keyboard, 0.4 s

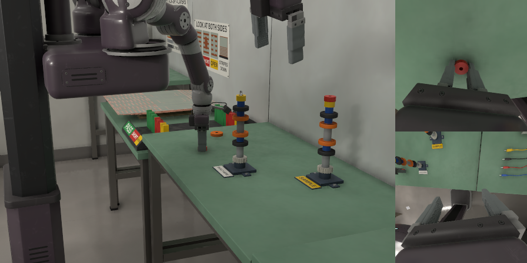R 155 105 964, 13 95 30, 51 19 -84, 94. L 13 528 1670, 0 100 0, -5 0 -100, 30. Base. Camera 543, 0 27 96, 100 1 0

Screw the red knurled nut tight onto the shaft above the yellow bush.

L> d2 r30 s3 x30
